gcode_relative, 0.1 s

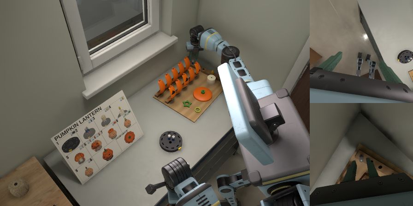R 240 -859 82, 0 0 -100, -100 -4 0, 30. L 494 179 307, 0 0 -100, 0 -100 0, 110. Base. Camera 574 527 1262, -3 -64 -77, -100 5 -1

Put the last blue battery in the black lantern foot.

T1 G91 G1 X0.0 Y0.0 Z-7.0
